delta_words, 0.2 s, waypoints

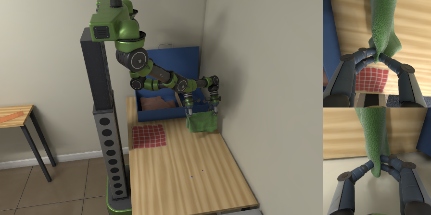R 366 1003 1311, 6 100 1, -16 0 99, 10, tips 0 -14 143, 12 13 144, -12 13 144. L 186 1005 1287, 8 100 1, 16 0 -99, 4, tips 0 10 142, 12 -11 145, -12 -12 145. Base. Camera 1963, -1 59 81, 100 1 0

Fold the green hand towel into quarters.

R right 0 close 10t500519491i500486495m500485494 L right 0 close 4t500483492i500515494m500515494 B500500500
